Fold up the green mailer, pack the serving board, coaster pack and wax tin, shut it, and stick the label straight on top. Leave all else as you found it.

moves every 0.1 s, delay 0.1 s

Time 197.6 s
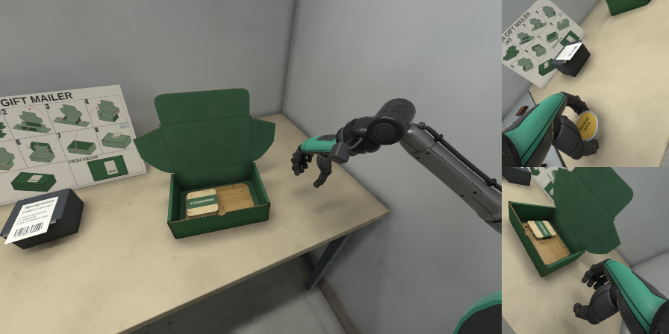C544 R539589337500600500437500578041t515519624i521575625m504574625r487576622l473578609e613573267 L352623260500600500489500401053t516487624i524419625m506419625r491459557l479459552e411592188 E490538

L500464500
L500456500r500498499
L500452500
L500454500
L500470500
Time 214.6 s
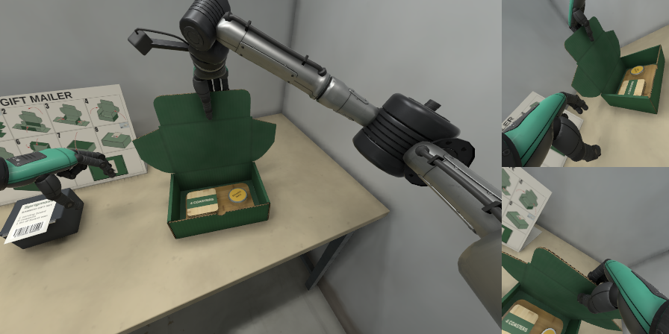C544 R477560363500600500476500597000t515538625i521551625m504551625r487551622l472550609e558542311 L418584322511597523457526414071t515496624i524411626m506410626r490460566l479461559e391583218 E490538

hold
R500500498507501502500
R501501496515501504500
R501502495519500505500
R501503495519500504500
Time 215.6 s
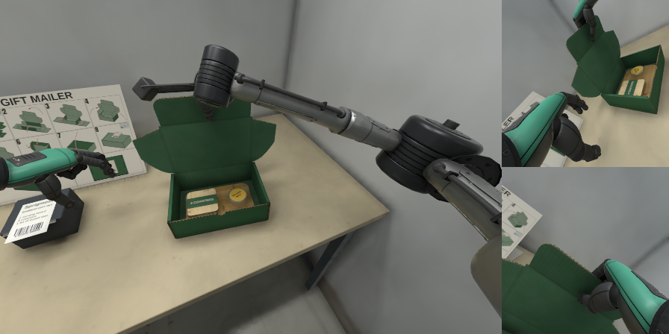C544 R477560362489589544479455587000t515538625i522550626m504551625r486551623l471553611e571550308 L418584322511597523457526414071t515496624i524411626m506410626r490460566l479461559e391583218 E490538

R500510499519501505500e510511495
R500511500519501505500e508513495
R500512501519501505500e506516495
R500512501519501505500e504516495
R500513502519501505500r502493496e502516495
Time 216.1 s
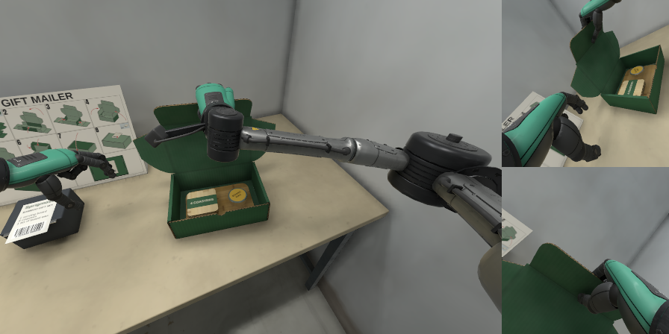C544 R477561361483569571483427567000t515538624i522551626m505551625r486551623l471553610e575555306 L418584322511597523457526414071t515496624i524411626m506410626r490460566l479461559e391583218 E490538

R499513503519501506500e500516495
R499513504519501506500e498516495
R499514505519501506500e496515496
R498514507519501505500
R498515508519501505500
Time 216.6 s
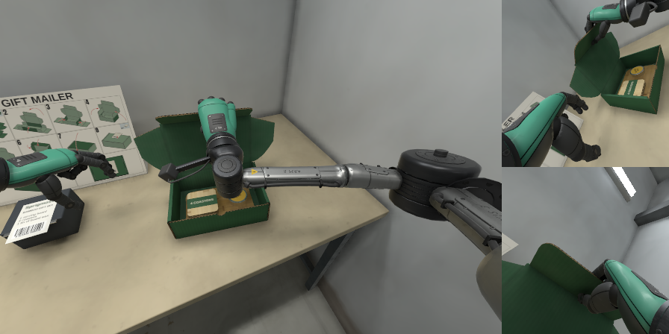C544 R477562363479543588489410542000t515539624i522551626m505552626r487551622l471553610e576560305 L418584322511597523457526414071t515496624i524411626m506410626r490460566l479461559e391583218 E490538

R497514509518500506500
R497515511518500506500
R497515512517500505500
R497513508512500503500
hold
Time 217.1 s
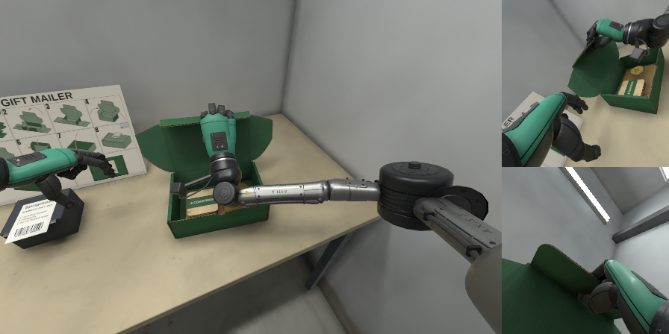C544 R476565367477511597497401511000t515539624i522552626m505552626r487552622l472553610e570566304 L418584322511597523457526414071t515496624i524411626m506410626r490460566l479461559e391583218 E490538

Ri498487495l502496499
hold
R499505501
hold
Re500515492
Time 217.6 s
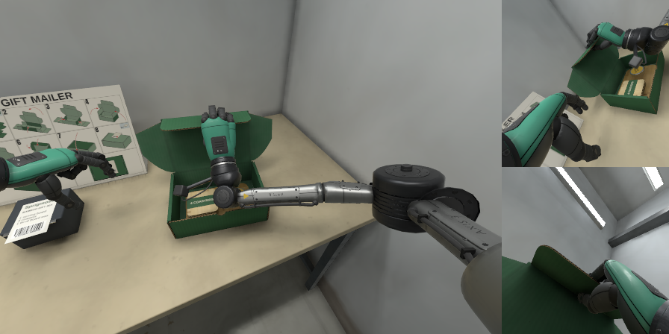C544 R476566368477506597498400506000t515539624i522552626m505552626r487552622l472551610e569567304 L418584322511597523457526414071t515496624i524411626m506410626r490460566l479461559e391583218 E490538

Re501526486
Re500531483
R498505500499500501500e499529483
Re497527483
R499505500
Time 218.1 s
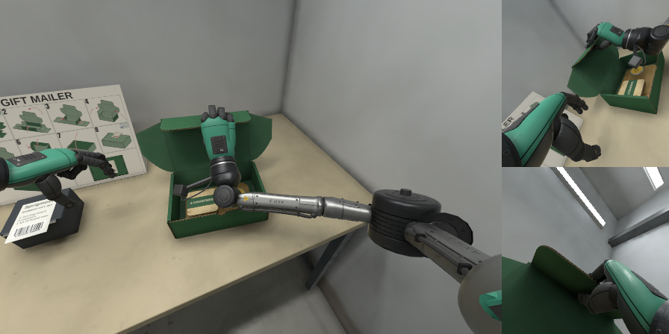C544 R476565368477506597498400506000t515539624i522552626m505552626r487551622l472551610e569577298 L418584322511597523457526414071t515496624i524411626m506410626r490460566l479461559e391583218 E490538

hold
Rt503520492i498487494r502491496l502496498
hold
hold
R499505500498500500500t502520492r502492496l502497499
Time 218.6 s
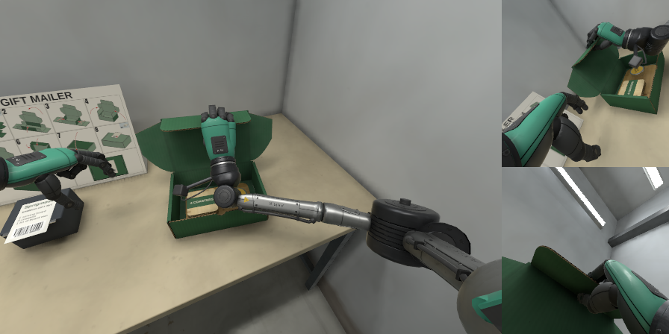C544 R476565368477506597498400506000t515539624i523551626m505552626r487551622l472551610e569581295 L418584322511597523457526414071t515496624i524411626m506410626r490460566l479461559e391583218 E490538

R500501493491500499500t501510497i498494498m500498499r501496498l501499500
R501497485484500498500t500499500i499500500m500501500r499500500l499500500
R502494482480500497500i500501500r499501500l500501500
R501494486479500496500t500498500i501501500m500501500r500501500l500502500
R501495491479500495500t500498500i501501500m500502500r500502499l500502500
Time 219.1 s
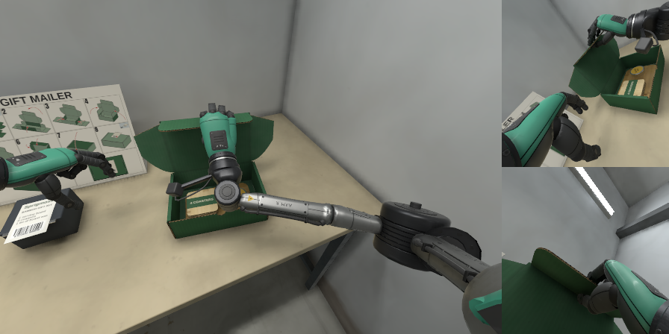C544 R477563362478530593494405529002t515537624i523554626m504554626r487554623l471553610e573581294 L418584322511597523457526414071t515496624i524411626m506410626r490460566l479461559e391583218 E490538

R500495494479500495500t500497500i500502500m500503500r500503499l499504500
R501494494480500495500t500492500i500511499m500510500r501508499l500513499
R501490492481500496500t500487500i499518498m500514499r501516499l502522499e496490508
R505480482484499496500i498516498m500512499r501510499l502514499e497487509
R508471474486498496500t500494500i498507500r500508500e499486509
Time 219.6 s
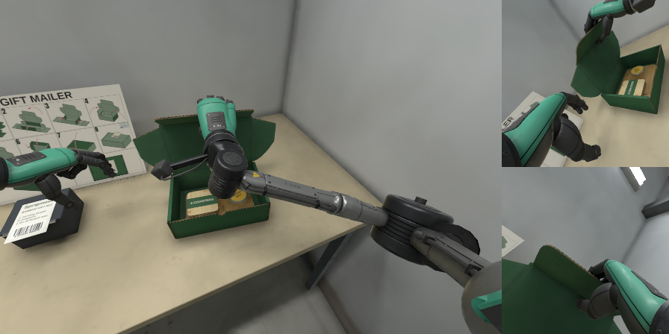C544 R478560356481560578487420558029t515525625i522571625m504568625r488568621l472573609e572578296 L418584322511597523457526414071t515496624i524411626m506410626r490460566l479461559e391583218 E490538

R513472478487494495500i499500501
R517478489487490495500
R519482496487487494500i500498500
R519483496487486494500
R519482495487485494500
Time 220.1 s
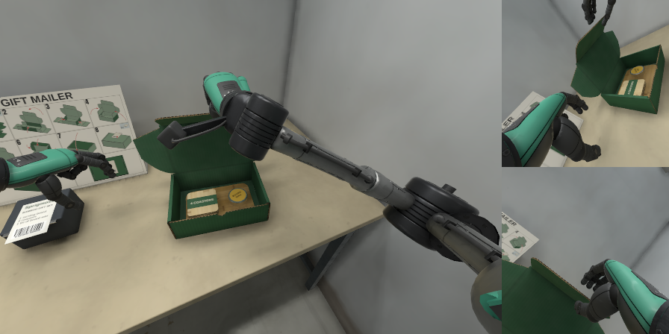C544 R485551349477576561471434570032t515523625i521570626m504570625r487571622l473572609e578572298 L418585322511597523457526414071t515496624i524411626m506410626r490460566l479461559e391583218 E490538

R518483495486486494500
R518483495486486494500
R519485497487485494500 L499499500
R526492502490483495500 L497498502502503498500
R533499508494482497500 L495495503504507497500
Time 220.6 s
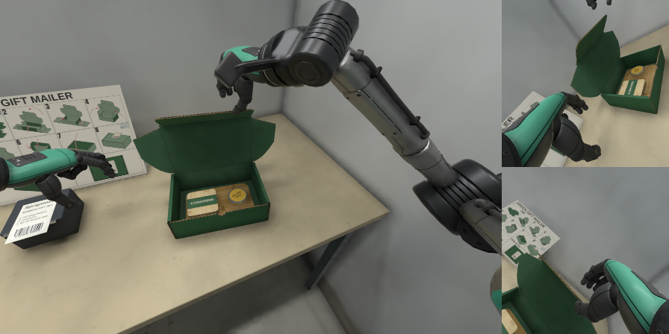C544 R494543346473589537447455571032t515523625i521570625m504570625r487571622l473572609e587563299 L417584322512597523457526414071t515496624i524411626m506410626r490460566l479461559e391583218 E490538

R541507513496481499500 L493493504506510496500
R545510516498480500500 L492492505507511496500
R546511517499480500500 L491492506507511495500
R546512518500480500500 L490492506507511495500
R545512518500480500500 L490492505507511495500
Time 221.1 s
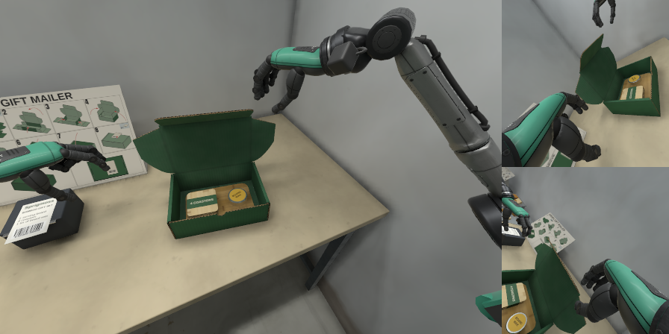C544 R514547352466591523425459552032t515523625i521570625m504570625r487571622l473572609e602562289 L414581325523592530445538426071t515496624i524411626m506410626r490460566l479461559e392585220 E490538

R544512518499480501500 L491492506506511494500
R538511516497483502500 L493493507503509493500
R529512515494488503500 L495495508500506492500
R515511512490496504500 L499497510495501489500
R503510510486503506500 L503498511491496487500
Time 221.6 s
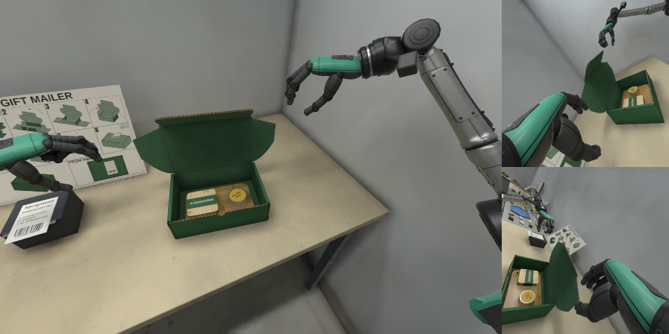C544 R533553360458590508415457532032t515523625i521570625m504570625r487571622l473572609e604563287 L411577328539587531440549437071t515496624i524411626m506410626r490460566l479461559e393585227 E490538

R497509509483506507500 L505499512488494486500
R496510509482507507500 L505500511488493486500
R497510509483507507500 L505500512488494485500
R497511509483508508500 L505500512488493485500
R497511509483508508500 L505500512487494485500
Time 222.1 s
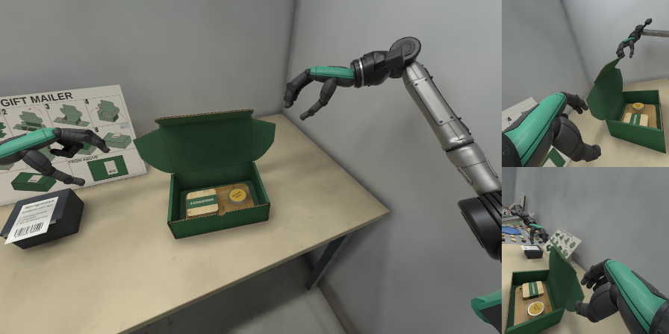C544 R532557364446584488425459552032t515523625i521570625m504570625r487571622l473572609e601565289 L414577334557580519459548422071t515496624i524411626m506410626r490460566l479461559e394584233 E490538

R497510508483507508500 L505500511487494486500
R497510508483507507500 L505500511488494486500
R497511508483507507500 L505500511488493486500
R497511508483507508500 L505500511488493486500
R497511508483507508500 L505501511488493486500
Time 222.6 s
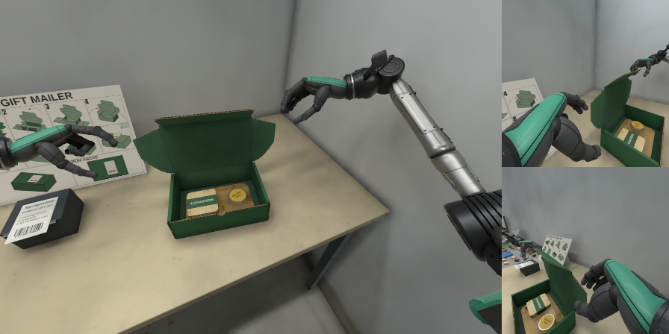C544 R530562368433569472437469571032t515523625i521570625m504570625r487571622l473572609e597568290 L417576339574566509479536409071t515496624i524411626m506410626r490460566l479461559e395584238 E490538

R497511508483507508500 L505501511488494486500
R496511508483507507500 L505501511488494485500
R497511508483507507500e498504499 L506500511488494485500
R497510507483507508500e499504499 L506501511487493486500
R497511507483508508500 L506501511488493486500
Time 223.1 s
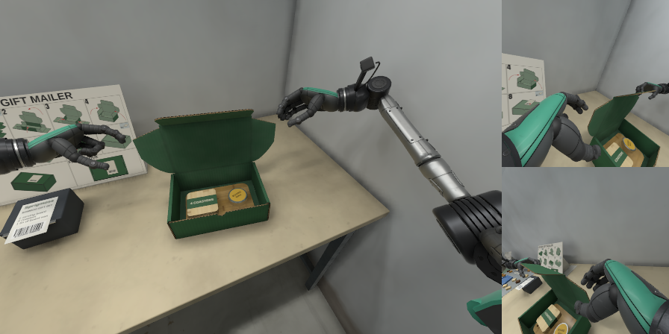C544 R527567372420547462451487586032t515523625i521570625m504570625r487571622l473572609e595571290 L421576345589545505498516401071t515496624i524411626m506410626r490460566l479461559e398586242 E490538

R496511507483508508500 L506501511488494486500
R496512507483507508500 L506501510488494485500
R497511507483507508500 L506500510488494486500
R497511507483507507500 L506501510487493486500
R497511506483507507500 L506501510487493486500
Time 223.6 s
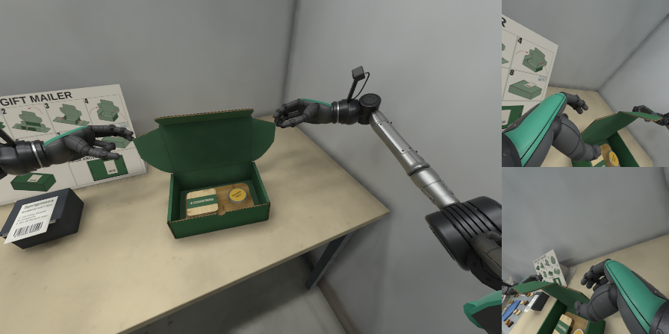C544 R526571375411526462462505592032t515523625i521570625m504570625r487571622l473572609e593574290 L424576350596526507508496400071t515496624i524411626m506410626r490460566l479461559e400587244 E490538

R496511506483507508500 L506501510488494485500
R497510506484507508500 L506501509489494486500
R498507504489504505500 L504500506493496491500
L502500502
hold
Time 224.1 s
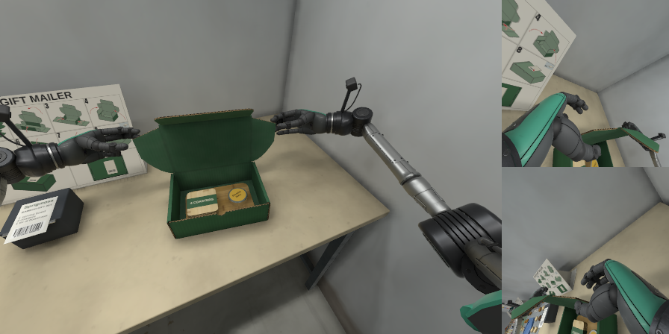C544 R524575378406506466469525592032t515523625i521570625m504570625r487571622l473572609e591577288 L426575354599507513514476404071t515496624i524411626m506410626r490460566l479461559e402588244 E490538

hold
Lt504498501i500496499
R500499500 Lt529482500i501485497m500490500r500501507l500500501
Lt551456488i502467488m499468497r498493532l500501513
Lt550434469i503457478m499454489r494453553l493478540
Lt519425455i502465478m498456482r490408532l482435537
